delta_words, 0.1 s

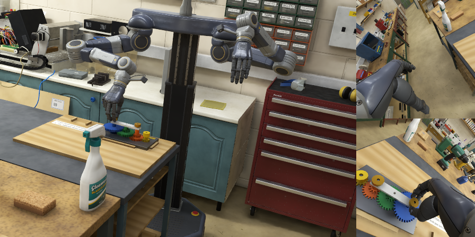R -208 624 1657, 1 100 -1, -36 -1 -93, 20, tips 14 29 124, 24 64 126, 6 65 126, -10 43 56, -22 42 51. L 265 364 1565, 0 100 0, 16 0 99, 96, tips 15 12 123, 21 -106 124, 4 -106 125, -13 -107 122, -28 -104 102. Base. Camera 724, 4 34 94, 99 -11 0

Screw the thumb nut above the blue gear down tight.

R down 1 tipaway 1 cw 25 close 15t502513497i499492498m500493497r500499500l500500500 L near 1 B500500500
